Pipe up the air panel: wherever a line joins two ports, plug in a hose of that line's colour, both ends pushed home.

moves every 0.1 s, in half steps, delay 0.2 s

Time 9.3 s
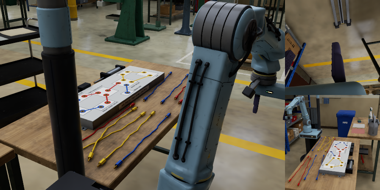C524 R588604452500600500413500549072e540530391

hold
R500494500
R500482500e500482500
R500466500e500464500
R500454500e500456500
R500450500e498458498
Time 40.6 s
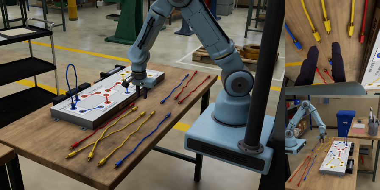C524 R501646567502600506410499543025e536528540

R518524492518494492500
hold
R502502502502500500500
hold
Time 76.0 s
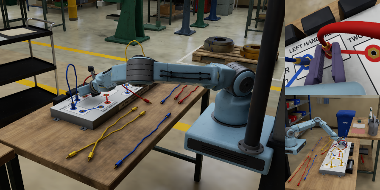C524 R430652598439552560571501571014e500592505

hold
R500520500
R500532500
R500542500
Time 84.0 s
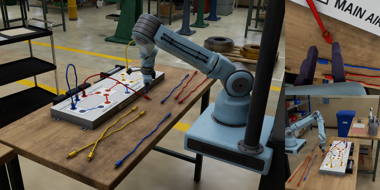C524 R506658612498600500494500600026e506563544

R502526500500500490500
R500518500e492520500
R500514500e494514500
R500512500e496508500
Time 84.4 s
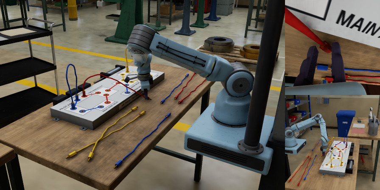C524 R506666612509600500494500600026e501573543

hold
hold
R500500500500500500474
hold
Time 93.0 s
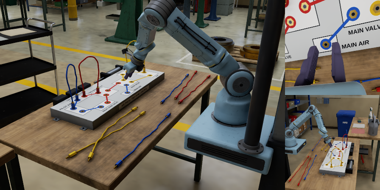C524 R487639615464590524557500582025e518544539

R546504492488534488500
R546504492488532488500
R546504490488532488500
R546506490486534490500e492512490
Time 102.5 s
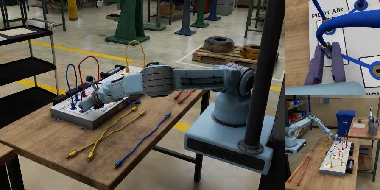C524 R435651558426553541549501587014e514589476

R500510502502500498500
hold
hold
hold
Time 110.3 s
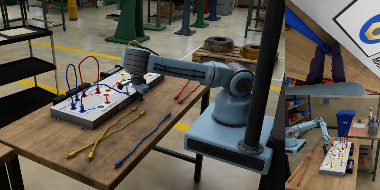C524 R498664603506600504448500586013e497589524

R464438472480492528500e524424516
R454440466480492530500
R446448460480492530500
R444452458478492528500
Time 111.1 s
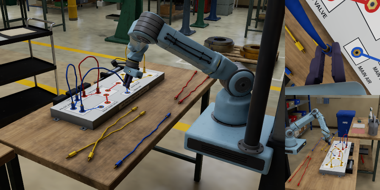C524 R479641590466591475439500579013e508559531

R434490450476492528500e504494524
R434500450476490528500
R440512452476492526500
R446520458476492526500
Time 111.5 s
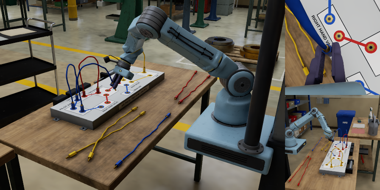C524 R464638578451576457434500575013e510555535

R458526464476492526500
R472530474478492522500
R480530480486496514500
R484526484
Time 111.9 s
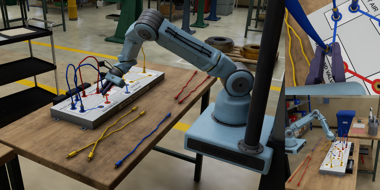C524 R453642570441556442430500571013e508559543

R492516490
hold
hold
hold
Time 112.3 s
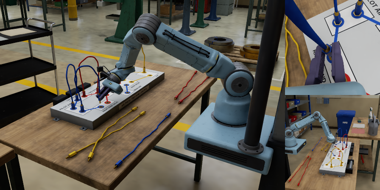C524 R450646567440551439429499570013e506563546

R502508500
R504516498
R504518498
R502514500
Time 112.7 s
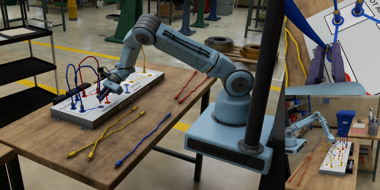C524 R451647567440552439429499570013e506564546

R500514500
R500516500
R500518500
R500516500
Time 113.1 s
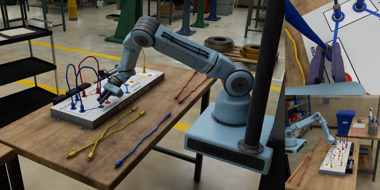C524 R451651567440552439429499570013e504567546

R500514500
R500512500
hold
hold
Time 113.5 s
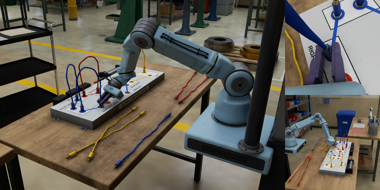C524 R451653567439551439429500570013e504568547

R500516500
R500528500e490524498
R500538500e488530498
R500546500e486534498
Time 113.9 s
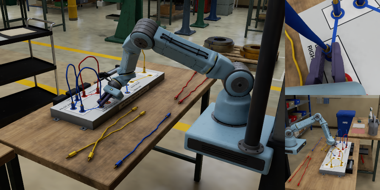C524 R451653567439550439429499570013e504568547

R500542500
R500538500
R500526500
R500512500
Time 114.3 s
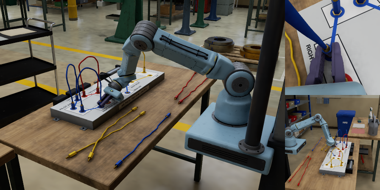C524 R451655567438549438429499570013e503571548

R500500500
R500492500
R500488500
hold
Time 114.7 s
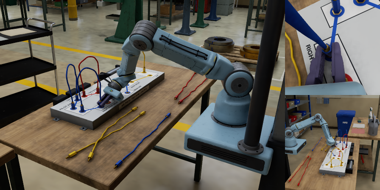C524 R451655567439551439429500570013e503570547

hold
R502488502498500502513
hold
hold
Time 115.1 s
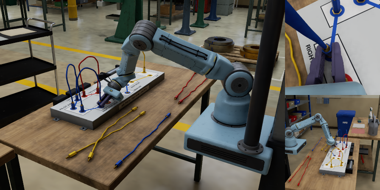C524 R451655567440552440429500570013e503570546

hold
hold
hold
R504490506
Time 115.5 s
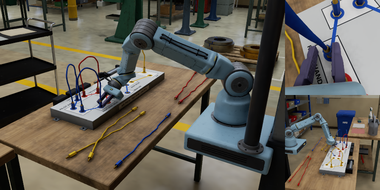C524 R451653567439551439429499570026e504568547

R512470518
R522458528500508498500
R528460532502522498500
R530466532502532498500
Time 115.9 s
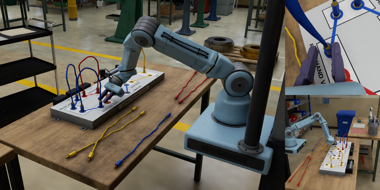C524 R453649570439551440430500571026e505566548

R534472534502538498500
R538476536502538498500
R540480534502538496500e518470480
R542484534502538496500e516472476
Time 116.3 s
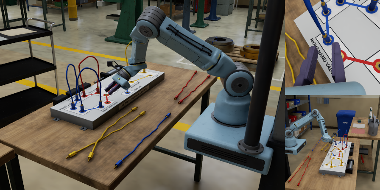C524 R460642577427553457449500586026e510557546

R546490530502536494500
R548494530502536494500
R548494528502538494500
R550496528502538492500
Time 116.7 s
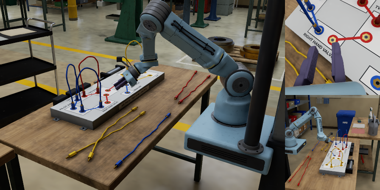C524 R471639585419557483479500598026e515549541

R550500526502536490500
R550502526500536490500
R550502524498536490500
R550502524498536488500
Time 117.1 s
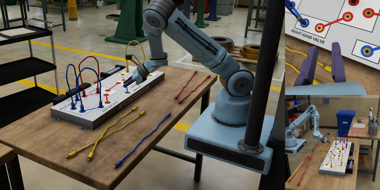C524 R481638590421561503503500600026e517545537

R548502522498536488500
R548502522498536488500e506496470
R550504522496536488500
R548504520494534486500
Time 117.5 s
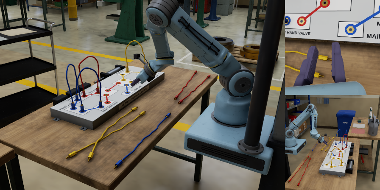C524 R492639595430568522531501595026e519543532

R548502522494534486500
R548502520492534488500
R548504520492534488500
R548504522490536486500
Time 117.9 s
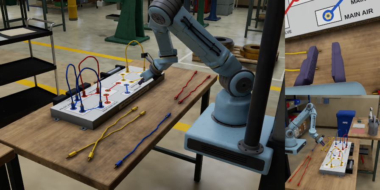C524 R503640599445576536555500584026e521541528

R546504520488534486500
R546504520488534488500
R546504518486534490500
R546504518484532490500
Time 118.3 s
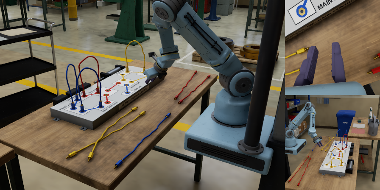C524 R514641604463584541575500567026e525537530

R546504518482532490500
R540504516484530490500
R534504512486524492500e542474554
R528502510488520494500e530484542
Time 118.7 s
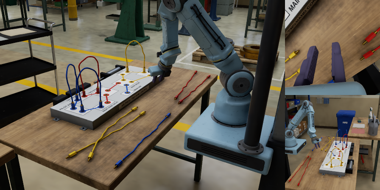C524 R524642608480591537589501546026e533530540

R528502512488522496500e508498524
R532506514486524496500e482514506
R536508514482524494500
R538508514480528494500
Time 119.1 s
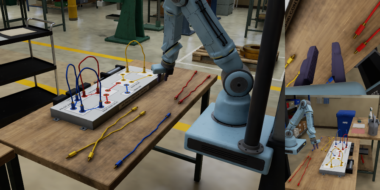C524 R531642611489594531595501530026e539527549

R542510514478530496500
R540514516478530498500
R538516516478530498500
R536518514478532500500
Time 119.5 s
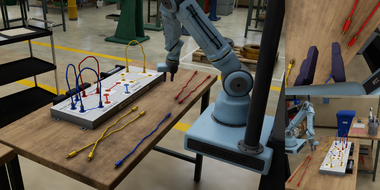C524 R539644614498598517600501510026e532532551

R534522512476530502500
R528524510476530502500
R522524508476530504500
R518522506476528506500
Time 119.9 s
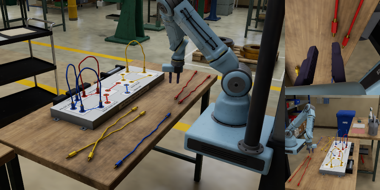C524 R547649617499600498599500483026e529539565

R516520506476528508500
R512518504478528508500
R512514502478526508500
R508510502486518506500
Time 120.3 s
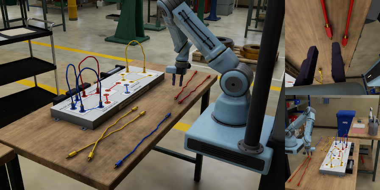C524 R550653618493598483594501465026e531543575

R502504502
hold
hold
R496518494486498506500
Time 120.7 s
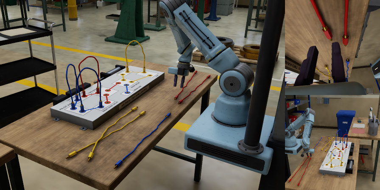C524 R552655618487596476589500455026e534545582

R494538488474494512500
R494542490470492514500
R494534488470494514500
R496528490478496510500
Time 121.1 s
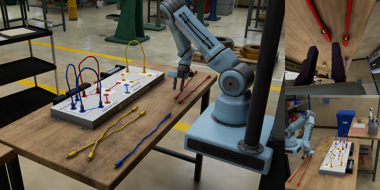C524 R551660617483592464591500458026e535549588

R498524494488498506500
R498518494
R498514496
R498512496e490512500
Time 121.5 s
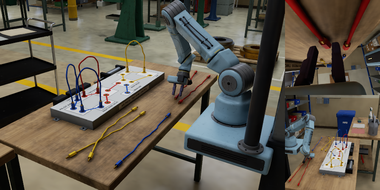C524 R550666615479584451592500460026e537557598

R500510498
hold
R500500500
R500500500500500500474
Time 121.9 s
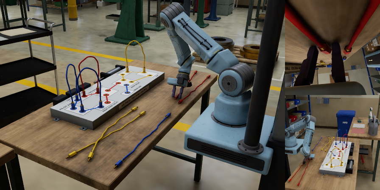C524 R549668614478584451592500460026e536560599

hold
R500500500
hold
hold
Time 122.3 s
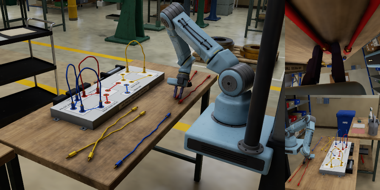C524 R549668614478584451592500460015e536560599

hold
hold
hold
R500480500506496498500
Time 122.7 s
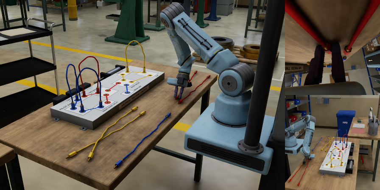C524 R549668614478584451592500460014e536560599

R498460500512490496500
R486450496520484492500
R472450494526480490500
R456452490528476492500
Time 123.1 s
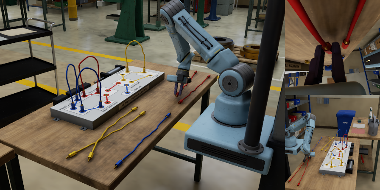C524 R549662614483588455594501465014e535555595

R446456486530476492500
R438462484530476494500
R434464484530476496500
R434466484530478496500
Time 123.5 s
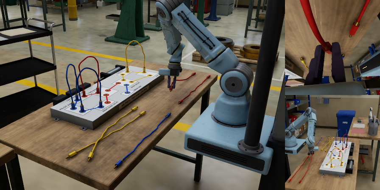C524 R539652612495596474598500482014e529545575

R432468484532478498500
R432472484532476500500
R432474486530476500500
R430476488530476502500
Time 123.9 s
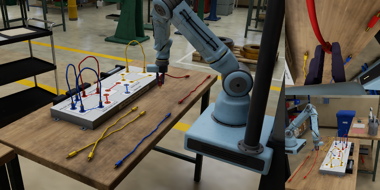C524 R524645608499600496600501499014e526539554

R428478490532476504500
R428482494530478506500
R426484498530478506500
R426488502530476508500
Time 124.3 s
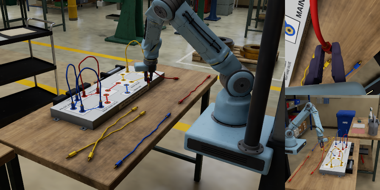C524 R509640606496598519598500517014e525537538

R424492504530476510500
R426496506528478510500
R424498508528476510500
R432500510524478512500
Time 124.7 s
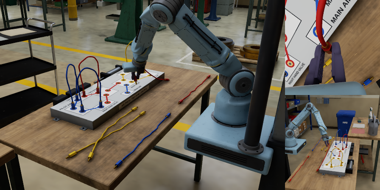C524 R492638607485591539594500534014e523539529

R438502510522480512500
R444504510520482512500
R448504508518484512500
R450502512518484512500e516494580
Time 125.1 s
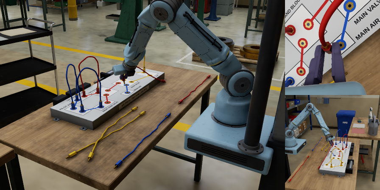C524 R477638609471581552587500549014e523539534

R448506512518482514500e502510568
R444512514520480516500e494522568
R450518518522478520500e490530568
R464522516522478520500e492534568
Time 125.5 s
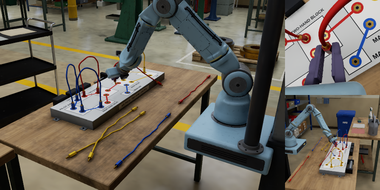C524 R466639611457569558580500560014e525538551

R474524514518482516500e498534574
R482526516508490510500e496532560
R486524516e494526536
R494514508
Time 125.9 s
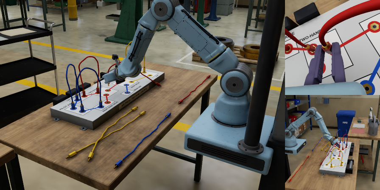C524 R458643615440554560571500571014e524545566

R500504502
hold
hold
R502508500e500506510
R502514500e502510520
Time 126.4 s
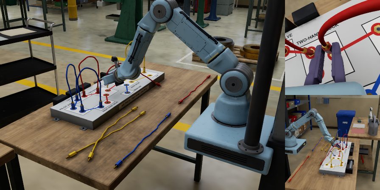C524 R456646616439553559570501571014e523548570

R502516500e502512522
R502514500e502510520
R502514500e502512522
R500516500e504514526
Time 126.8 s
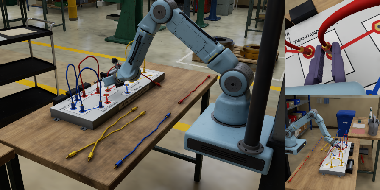C524 R457648616440553559570501571014e523550574

R500518500e506518534
R500518500e508518536
Re506514524
hold
